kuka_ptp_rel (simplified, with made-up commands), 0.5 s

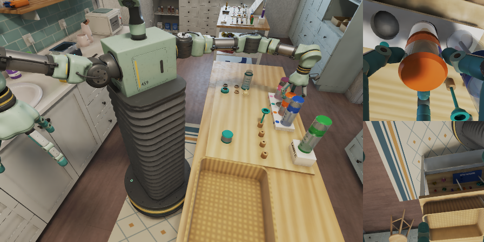R joints 6 117 10 107 -99 119 70, 321 -468 393, 0 0 -100, 0 100 0, 142, tips 0 -82 147, 71 41 147, -71 41 147. L joints 82 67 -80 53 -130 111 -57, 471 640 159, 0 0 -100, 99 -11 0, 52, tips 0 33 145, 29 -17 145, -30 -17 146. Torso joints 432. Base. Camera 787 -364 780, -58 45 -68, 61 79 0

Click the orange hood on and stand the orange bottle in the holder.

L: PTP_REL {A1 2.87, A2 0.33, A3 -1.04, A4 0.51, A5 -1.51, A6 2.85, A7 -1.24}
L: GRIP(61.2)
L: SET_thumb({thumb_x 0.0, thumb_y 21.0, thumb_z 5.0})
L: SET_index({index_x 24.5, index_y -12.8, index_z 7.7})
L: SET_middle({middle_x -23.7, middle_y -13.8, middle_z 7.2})
